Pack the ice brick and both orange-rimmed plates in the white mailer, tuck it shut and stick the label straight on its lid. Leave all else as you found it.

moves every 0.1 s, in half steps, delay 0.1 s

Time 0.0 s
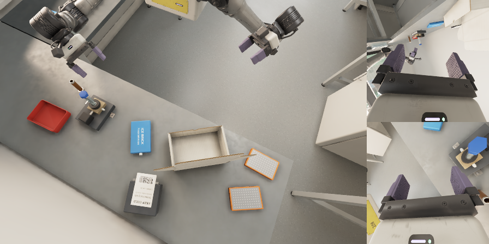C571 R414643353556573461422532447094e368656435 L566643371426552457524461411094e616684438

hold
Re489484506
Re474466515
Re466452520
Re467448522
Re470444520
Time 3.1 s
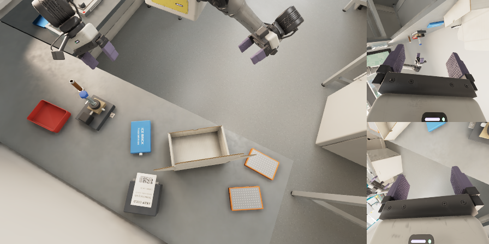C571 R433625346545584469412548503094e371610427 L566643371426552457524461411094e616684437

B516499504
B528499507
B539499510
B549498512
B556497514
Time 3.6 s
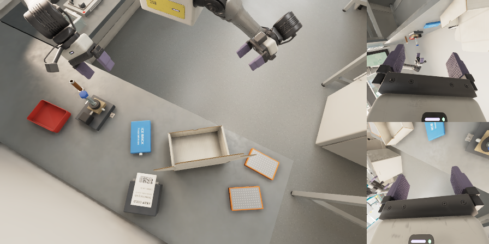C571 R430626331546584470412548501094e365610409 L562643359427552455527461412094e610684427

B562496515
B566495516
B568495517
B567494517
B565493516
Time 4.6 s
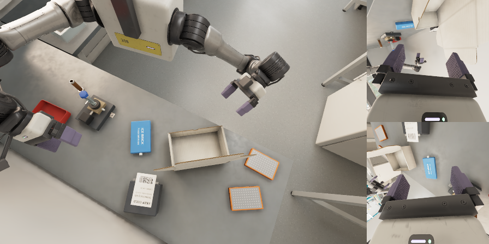C571 R416625269549584475413548491094e343610342 L544643311433552447536461415094e585684385

B514498503
hold
hold
hold
hold
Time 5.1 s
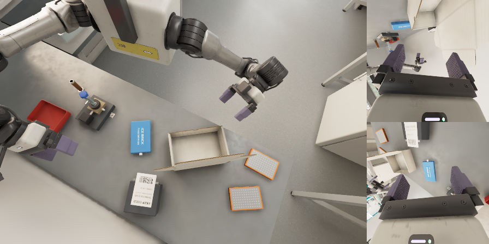C571 R415626267549584476413548491094e342610338 L544643310433552447537461415094e584684383

hold
hold
hold
hold
hold
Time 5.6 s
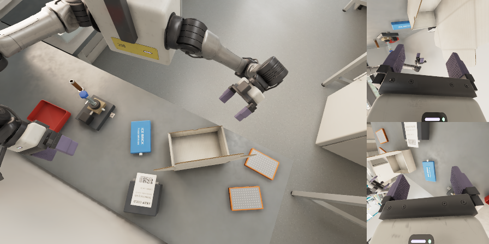C571 R415626267549584476413548491094e342610338 L544643310433552447537461416094e584684383

hold
L468498486499516506500
L434496472498530512500
L419488470496536515500
L418482476496538515500
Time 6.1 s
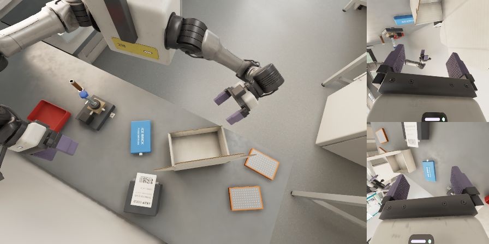C571 R415626266549584476413548491094e342610338 L533642305422546459524462411094e585682375

L417472484494538513500
L414464491494538513500
L409454498494538513500
L405448502495540511500
L402442507495540511500
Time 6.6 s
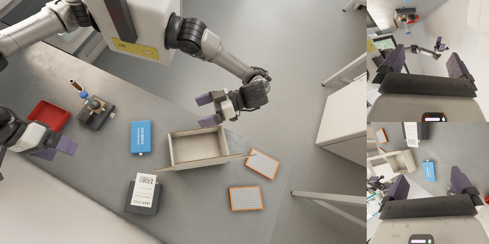C571 R415626267549584476413548491094e342610338 L509632303407536488496459409094e590670356

L405442510497538510500
L431456511497528506500
L457472510499516504500
L471482508500512502500
L471484508500512502500e510440485
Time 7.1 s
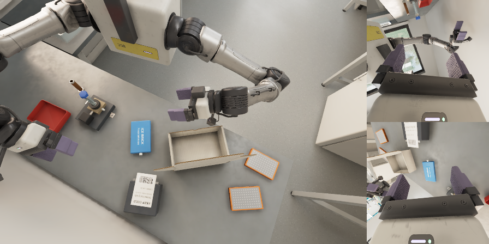C571 R415626266549584476413548491094e342610338 L493623305405531508479457412094e593652344

L472484506498510502500e511426491
L472486506498510502500e507428489
L474488505500510502500e500446484
L476490505500512502500e488480471
L474494505500512502500e481512462
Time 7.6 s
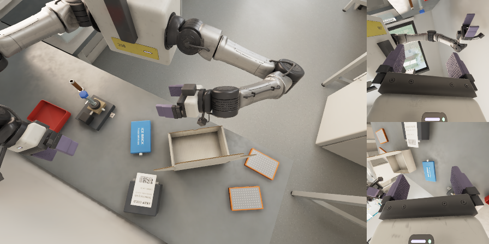C571 R415625267549584476413548491094e342610338 L486619307406530518469456416094e594635338

L472498506500512500500e472530453
L473498508500514500500e467540450
L475498507500514500500e466538452
L473500508500514500500
L461510509497520492500
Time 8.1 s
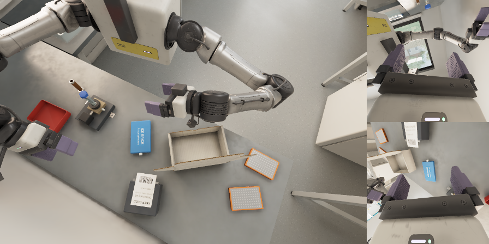C571 R415626267549584476413548491094e342610338 L479619309409530529460456420094e586644326

L445526513494530487500
L435538510492534483500
L435548508490534481500
L440556506489534479500
L446566503489534479500
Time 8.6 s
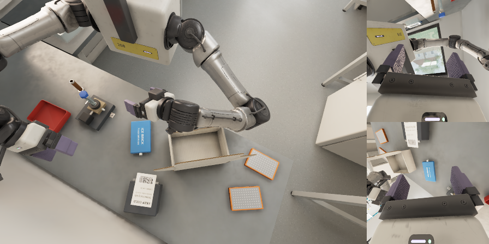C571 R415625266549584476413548491094e342610338 L463629312427545551432459439094e563653305

L451574496489532477500
L457580491489530477500
L464584487491530477500
L471590482491530475500
L478590473491530475500
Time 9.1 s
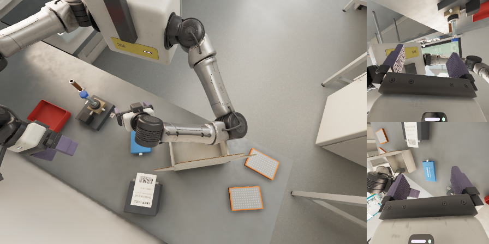C571 R415625266549584476413548491094e342610338 L453650309455563563411472465094e544658296

L482590468492530473500
L487588459492528471500
L492582455492526471500e461480479
L485476526504492512500e517500506
hold
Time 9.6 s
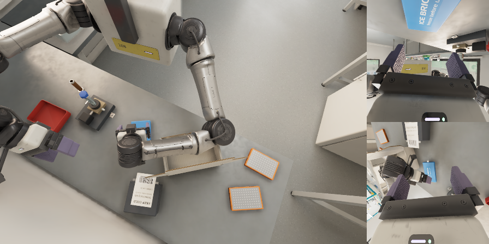C571 R414626266549584476413548491094e342610338 L450664301476572565403485481094e536657293

hold
hold
L493478521505492509500e511508507
L493502505500500500500e500494498
Le499484494
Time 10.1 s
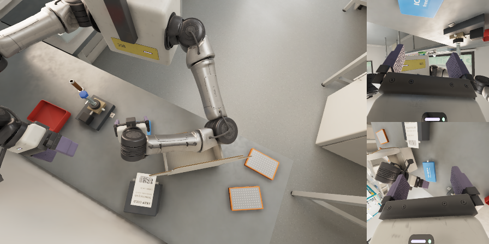C571 R415625266549584476413548491094e342610338 L451660303471570565405481477094e537658294

L497488510502496504500e500504502
Le507510507
R502502500 L503516494499504496500e496494497
L497530492
R496500501
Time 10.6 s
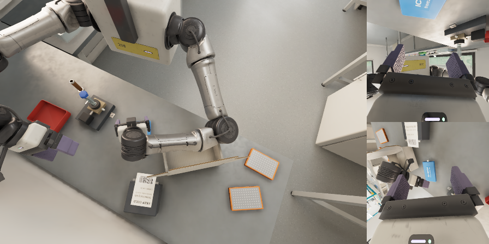C571 R415626267549584476413548491094e342610338 L451663303475571565403484480094e537657293

L500498498
Le506484497
Le513460492
Le517442490
Le517440492
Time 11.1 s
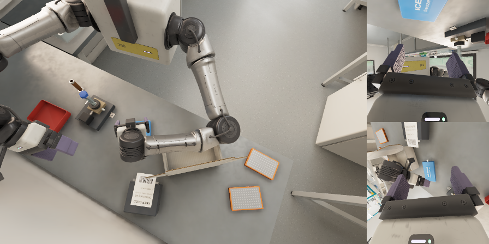C571 R415626267549584476413548491094e342610338 L451663303475571565403484480094e538653292

Le513440492
Le513440494
Le509438495
Le503440496
Le504444498
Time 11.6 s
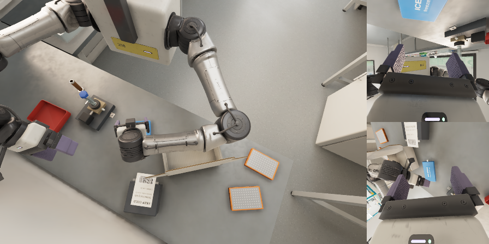C571 R415626267549584476413548491094e342610338 L451663303475571565403484481094e542634290

hold
hold
hold
hold
L507522477497506490500
L514546456493512481500
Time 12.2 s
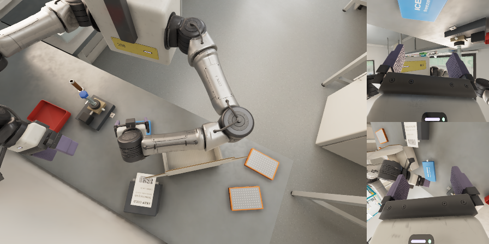C571 R415626267549584476413548491094e342610338 L451663303475571565403484480094e542630290

L517556445493516477500
L516552450493514477500e464498488
L510532468496510484500
L505512489497504494500
hold
